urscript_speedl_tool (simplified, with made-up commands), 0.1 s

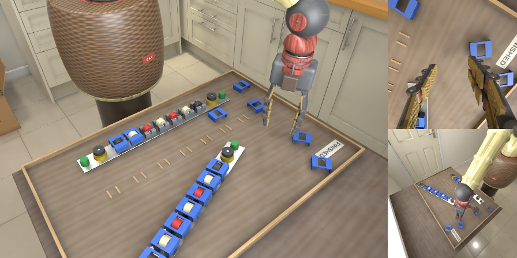R 213 523 598, -2 100 1, 92 2 -39, 59. Base. Camera 599, -1 67 74, 100 2 0

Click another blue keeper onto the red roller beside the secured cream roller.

speedl(in_tool([0.060, 0.148, 0.041, 0.02, 0.01, -0.22]), a=5)
rq_move(141)
set_base([0.000, 0.000, 0.00])
